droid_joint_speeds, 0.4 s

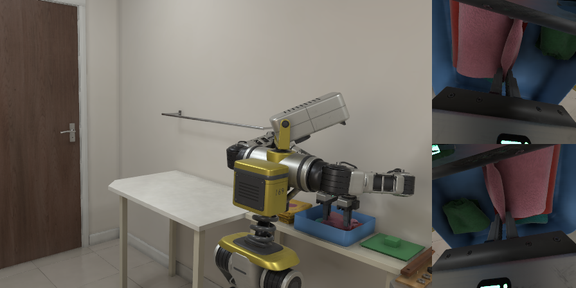R joints 83 24 -97 91 80 -79 -20, 464 -65 58, 7 0 -100, 100 -1 7, 9. L joints 98 14 -117 88 96 -64 -20, 465 38 57, 7 0 -100, -100 2 -7, 8. Torso joints 396. Base. Camera -1080 -842 649, 68 72 -16, 73 -68 4

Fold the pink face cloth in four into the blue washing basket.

[0.04, 0.03, -0.02, 0.10, -0.16, 0.04, 0.10, 0.94, 0.07, 0.03, -0.03, 0.11, -0.17, 0.08, 0.16, 0.95, 0.000, 0.000, 0.000, 0.000]
